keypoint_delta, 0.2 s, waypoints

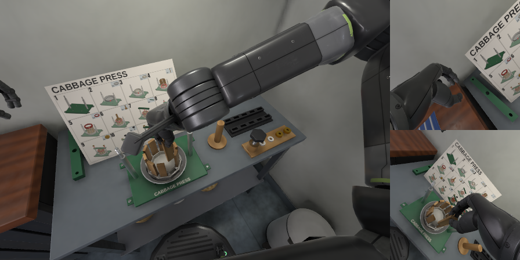R -74 347 239, 1 100 0, -68 0 73, 4, tips 15 37 124, 23 55 126, 7 56 125, -10 43 55, -22 42 51. L -516 318 324, 0 100 0, 23 0 -97, 29, tips 15 -25 124, 23 -69 125, 6 -69 125, -10 -40 66, -21 -39 60. Base. Head -9 49. Camera 574, 1 78 62, 100 -1 0

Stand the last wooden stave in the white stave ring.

R502551500494500502502500497t503519493i498489496m499492496r500500500l500500500 L502499501500501494498501503t500500500m500500500r500500500l501500499 B500500500
